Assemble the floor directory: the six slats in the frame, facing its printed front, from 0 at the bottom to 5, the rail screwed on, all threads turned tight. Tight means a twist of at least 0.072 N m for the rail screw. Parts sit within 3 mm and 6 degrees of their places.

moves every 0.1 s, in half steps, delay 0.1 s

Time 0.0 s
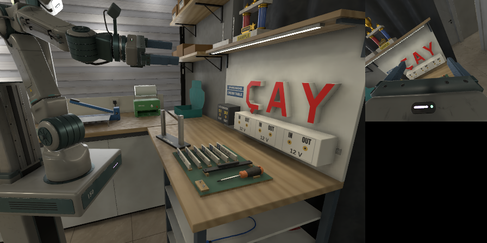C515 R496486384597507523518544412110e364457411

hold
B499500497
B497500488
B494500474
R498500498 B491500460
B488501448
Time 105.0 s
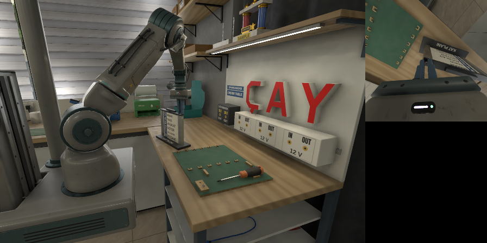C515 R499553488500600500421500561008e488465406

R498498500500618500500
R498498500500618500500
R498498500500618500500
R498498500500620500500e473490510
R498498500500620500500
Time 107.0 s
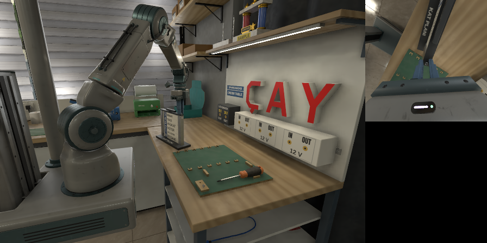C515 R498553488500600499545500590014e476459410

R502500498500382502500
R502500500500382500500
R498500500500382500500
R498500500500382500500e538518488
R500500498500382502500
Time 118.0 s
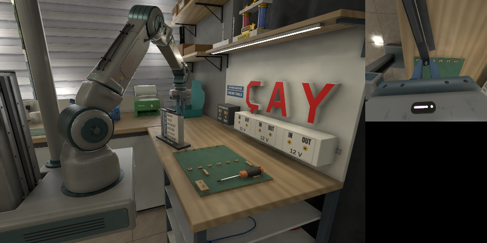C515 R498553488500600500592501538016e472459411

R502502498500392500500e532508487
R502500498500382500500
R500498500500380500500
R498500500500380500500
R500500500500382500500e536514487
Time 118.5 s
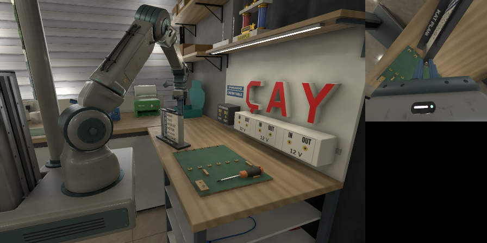C515 R498553488500600499525501597014e478460409

R502500498500382502500
R502500498500382502500
R500500500500382500500
R498500500500382500500
R500500500500380500500e538522488
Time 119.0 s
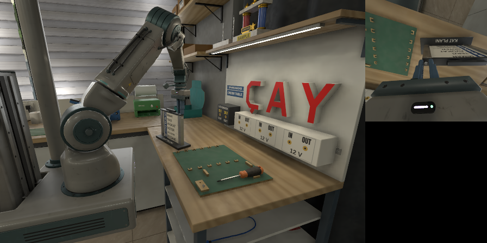C515 R498553488500600499430500571014e486464406

R500500500500380502500
R500500498500382502500
R500500500500382500500
R500500500500382500500e535528491
R500500500500382500500
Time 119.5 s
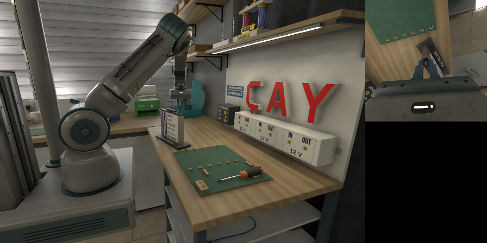C515 R498553488500600499403500475014e495469404

R500500498500382502500
R500500498500382500500e532532493
R500500500500382500500
R502502500500382500500
R500500500500382502500e528534496
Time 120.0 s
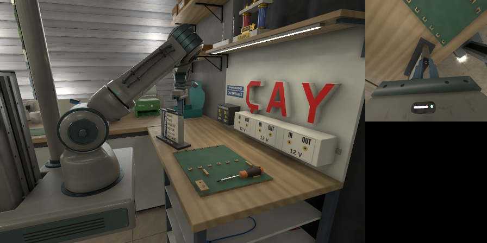C515 R499553488500600499472499404014e503477402

R498500500500380502500
R500500498500380500500e528536496
R500500500502382500500
R500500500500398500486
R502500500500474500500
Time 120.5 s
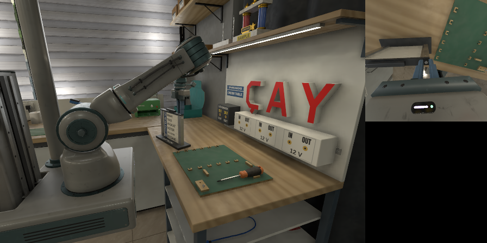C515 R498553488500600499568500427014e510486401

R500500500500558500500e492488500
R500500500500608500500
R500500500500620500500
R500500500500620498500e475464501
R500500500500618498500
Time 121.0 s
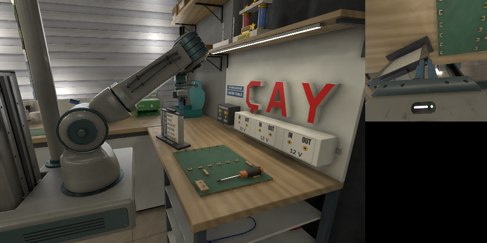C515 R498553488499600499516499401008e508483401

R500500500500618500500
R498500500500618500500e470468506
R498500500500618500500
R498500500498618500500
R498500500498620500500e468472507
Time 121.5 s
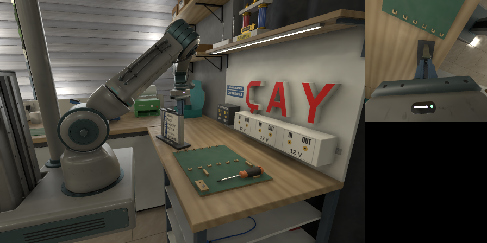C515 R499553488500600500423499436008e500474402

R498500500498620500500
R498500500500618500500
R498500500500618500500e468476507
R498500500500618500500
R498500500500618500500
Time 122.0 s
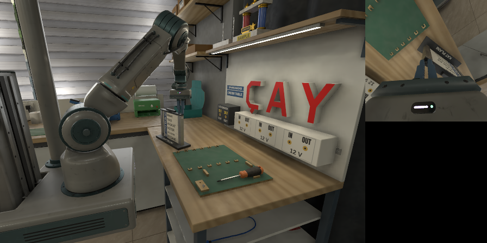C515 R499553488499600500406500534008e492467404

R498500500498618500500
R496500499498618500500e469482511
R496500499498618500500
R496500499500618500500
R496500499500618500500
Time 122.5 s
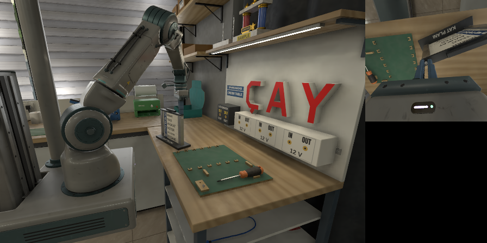C515 R499553488500600499482501598008e484462407

R496500499500618500500e471490512
R496500499498618500500
R496500501498618500500
R496500501500618500500
R496500501500610498500
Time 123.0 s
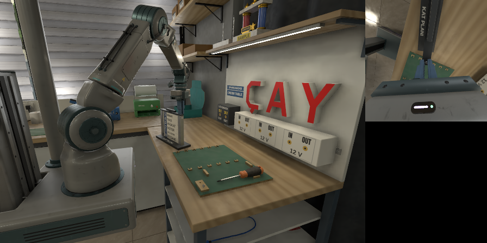C515 R499553487500600499575501566008e475459410

R496500501500572500500
R496500501500530500500
Re507502497
hold
hold
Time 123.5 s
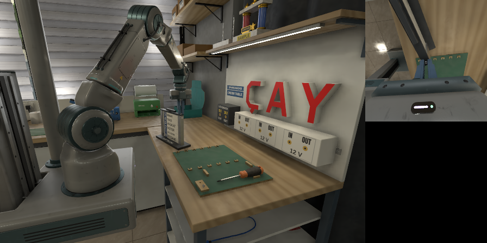C515 R499553487500600499596500528008e472458412

hold
R496500501500452500510
R496500501500406500506
R498500502500380502500
R502500498500380502500
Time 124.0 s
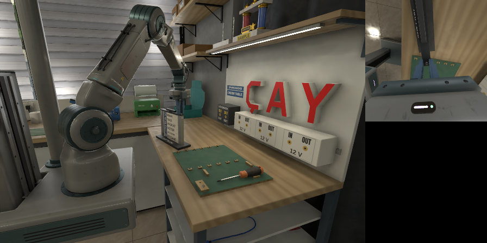C515 R498553488500600499577500563014e474459411

R502498498500380502500e536510486
R498500500500382500500
R500500500500382500500
R500500500500382502500
R500500500500380502500e536518486
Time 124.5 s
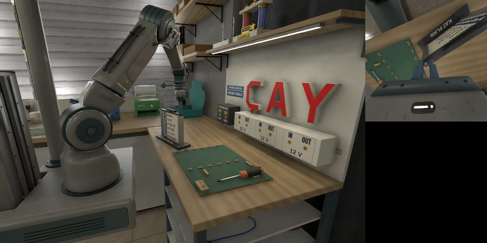C515 R498553488500600499484501599014e481461408

R500500500500380500500
R500500498500382500500
R500500500500382502500e536522487
R500500500500382502500
R502500498500382500500
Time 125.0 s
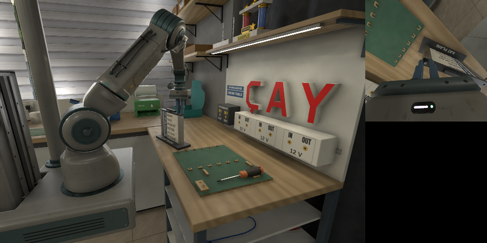C515 R498553488500600499407500536014e490466405

R500500500500382500500e535526489
R498500500500382500500
R502500500500382502500
R500500498500382502500
R500500498500382500500e534534493
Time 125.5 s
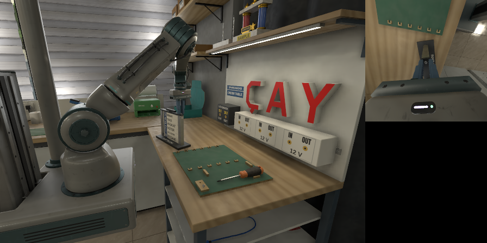C515 R498553488500600499421499438014e498472403

R500500500500380500500
R500500500500380500500
R500500500500382500500e528534496
R500500498500382500500
R502500498500382502500
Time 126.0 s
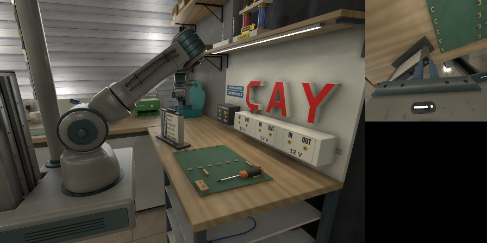C515 R498553488500600499514499401014e506481402

R500500500500382502500e523534499
R498500500500382500500
R500502500500382500500e522536501
R500500500500396500486
R500500500500474500500
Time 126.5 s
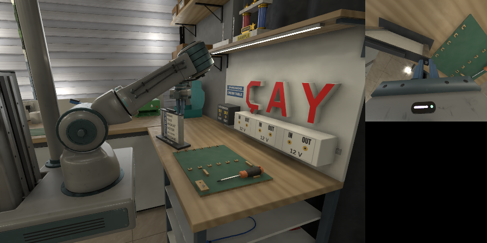C515 R498553488500600499592499461014e512489401

R498500500500558500500
R498500500500608500500e484474498
R498500500500618500500
R498500500500620500500
R498500500500620500500e477466501
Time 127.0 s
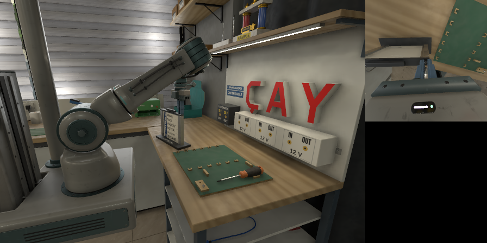C515 R498553488500600499555499416007e510486401

R498500500500618500500
R498500500500618500500
R498500500498618500500e472468504
R498500500498618500500
R498500500500618500500
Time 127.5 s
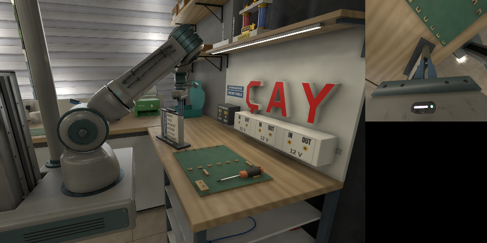C515 R499553488500600499455499410007e504477402

R498500500500620500500e470470506
R498500500498620500500
R498500500498618500500
R498500500500618500500e468474507
R498500500500618500500
